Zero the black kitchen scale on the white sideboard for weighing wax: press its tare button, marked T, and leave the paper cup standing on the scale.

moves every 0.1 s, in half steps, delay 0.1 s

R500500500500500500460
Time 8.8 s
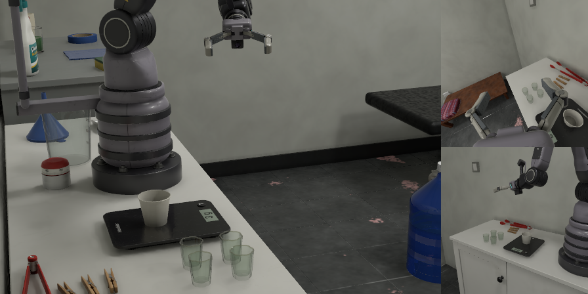C517 R505557576501531405400502500092

R502508499504502498460
R508520498508506498460
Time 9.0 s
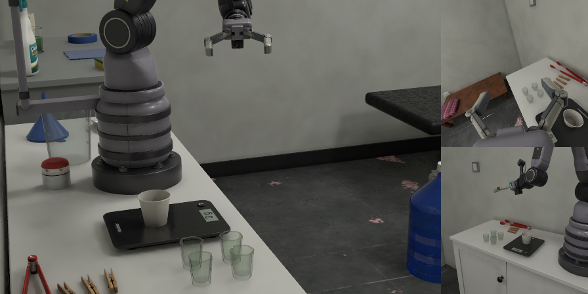C517 R505557575500532405400502501087

R511538499514510497460
R511556503521514493460
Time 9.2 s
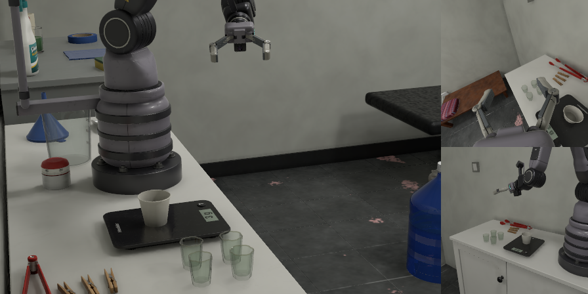C517 R507563575496539408400504506066

R503570510525518491460
R494576514528520492460
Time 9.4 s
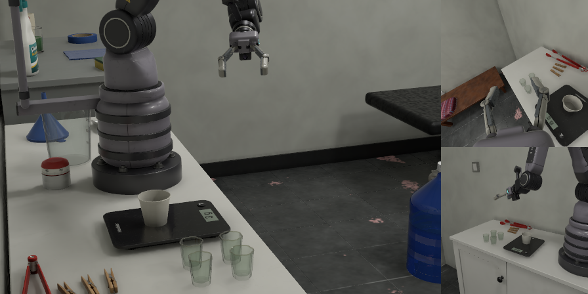C517 R507569576492546411401506512053

R484580520529520491460
R476582527529520491460
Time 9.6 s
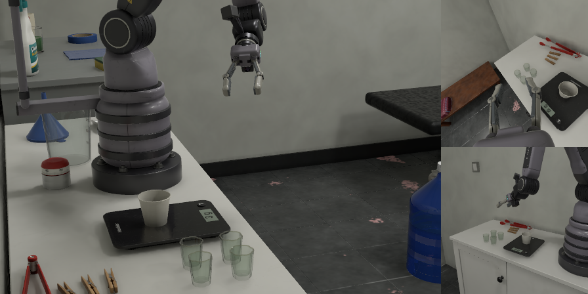C517 R504580579486558420403507522030

R467584531528520492466
R462584534528520492500
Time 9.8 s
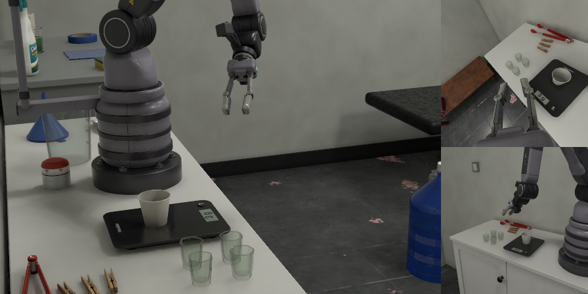C517 R500590583482567428405507530012

R460584535529520491500
R459586533529520491500
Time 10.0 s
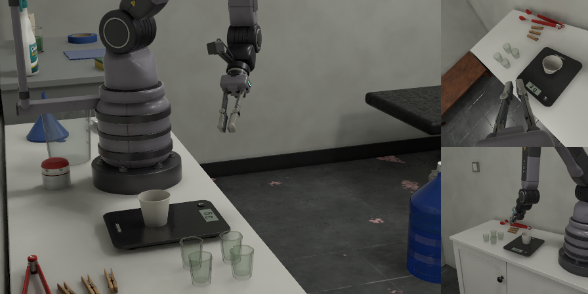C517 R497597586480573435407507536000

R460588531528518489500
R461588530528518489500
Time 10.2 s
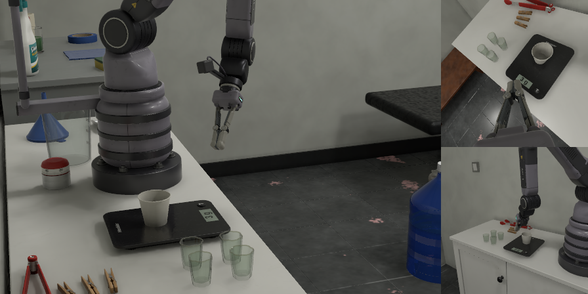C517 R491609590478582447411505545000

R467582527528518492500
R473574521526518493500
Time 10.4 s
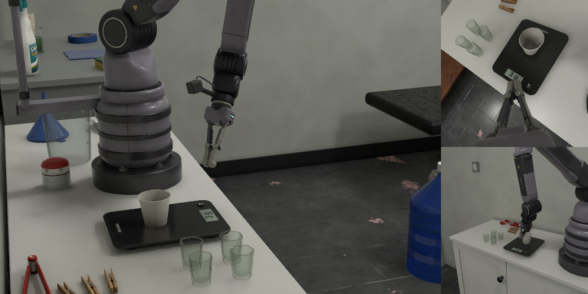C517 R488618593477588458415502552000

R483558514520514494500
R492540506513510495500
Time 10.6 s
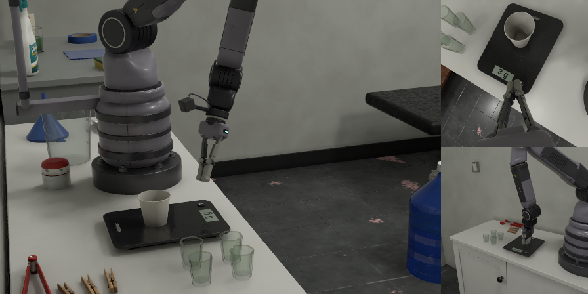C517 R486624594476591465417500556000

R496524502
R498514501
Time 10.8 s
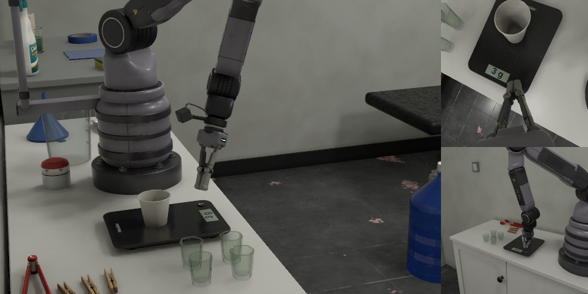C517 R486626594476591467418500557000

R500506500
hold
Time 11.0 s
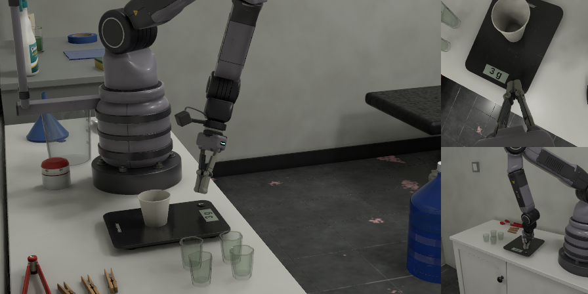C517 R486627594476591466418500557000

hold
R500500500
R498504501
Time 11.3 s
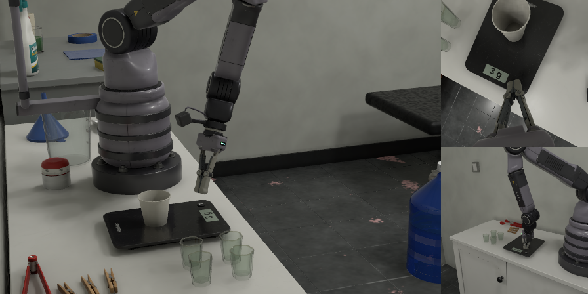C517 R486627594477591466418500557000

R495508503
R495510503
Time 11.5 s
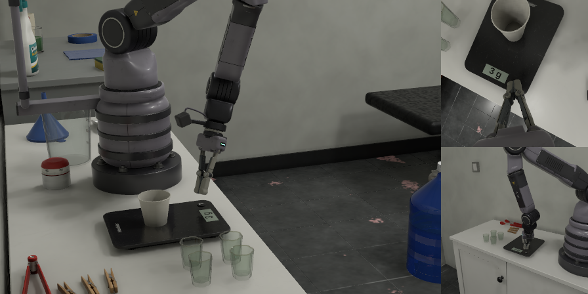C517 R485628594477591466418500557000

R498510501
R500510500
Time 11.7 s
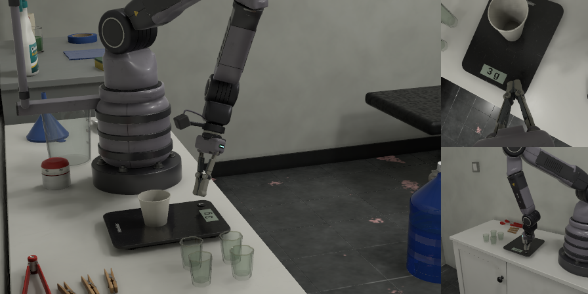C517 R485629595477591466418500557000

R500512500
R500512500
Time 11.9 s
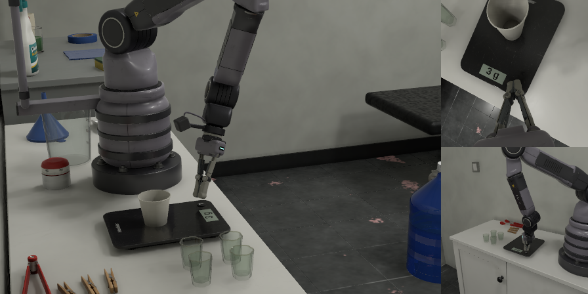C517 R485630595476591466418500557000

R500510500
R500510500
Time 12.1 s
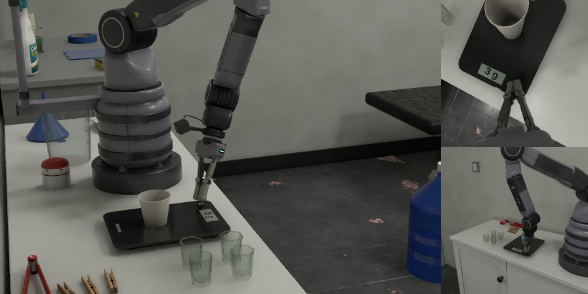C517 R485631595476591466418500557000

R500510500
hold
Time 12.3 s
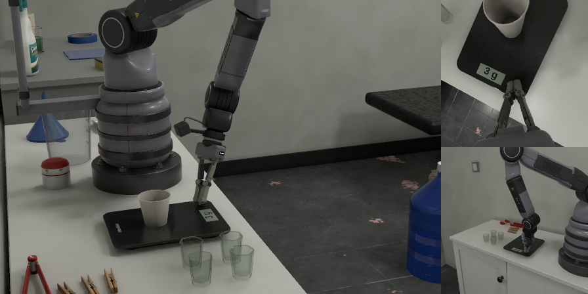C517 R485633595476591466418500557000

R500502500
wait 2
R500484500501498502500
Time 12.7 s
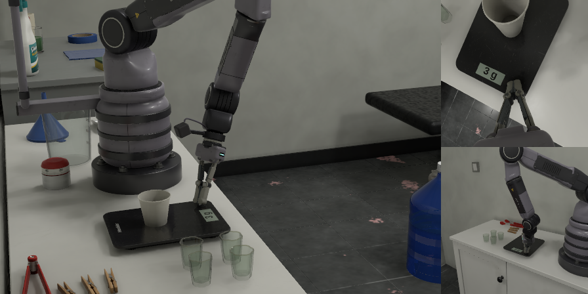C517 R485633595476591466418500557000

R499464498499496507540
R499442498498494508540
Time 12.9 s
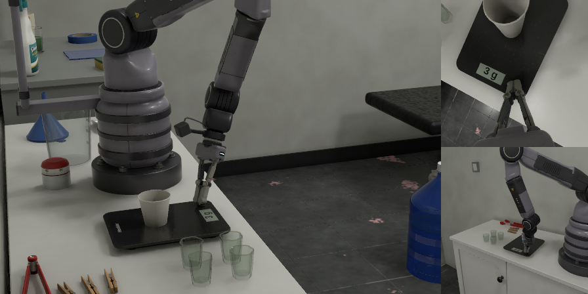C517 R485630595476591466417499556000

R503426496498494508540
R503418494498498505540
